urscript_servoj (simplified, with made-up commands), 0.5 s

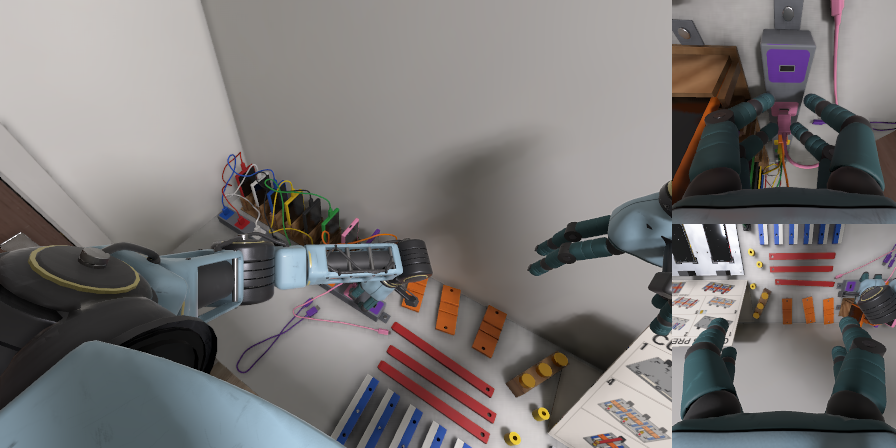R joints 94 36 -80 102 -84 101 157, 453 -110 427, 0 0 -100, 0 100 0, 112, tips 19 -66 131, 19 66 131, -19 66 131, -19 -66 131. L joints 36 19 -63 70 26 -95 47, 453 201 62, -4 40 -92, -100 -3 3, 29, tips 19 28 131, 19 -18 131, -19 -13 130, -19 15 131. Torso joints 878. Base. Camera 117 43 773, 52 36 -78, 57 -82 0
right: servoj([1.6410, 0.6243, -1.4030, 1.7826, -1.4719, 1.7628, 2.7433])
right: rq_move(0)
right: set_thumb([0.019, -0.066, 0.131])
right: set_index([0.019, 0.066, 0.131])
right: set_middle([-0.019, 0.066, 0.131])
right: set_ring([-0.019, -0.066, 0.131])
left: servoj([0.6230, 0.3289, -1.0915, 1.2147, 0.4508, -1.6535, 0.8146])
left: rq_move(188)
left: set_thumb([0.019, 0.028, 0.131])
left: set_index([0.019, -0.018, 0.131])
left: set_middle([-0.019, -0.013, 0.130])
left: set_ring([-0.019, 0.015, 0.131])
set_torso([0.878])
set_base([0.000, 0.000, 0.0000])

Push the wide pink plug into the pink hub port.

left: servoj([0.6208, 0.3307, -1.0917, 1.2142, 0.4503, -1.6505, 0.8148])
left: rq_move(187)
left: set_middle([-0.019, -0.002, 0.125])
left: set_ring([-0.019, 0.002, 0.125])
set_base([0.000, 0.000, -0.0001])
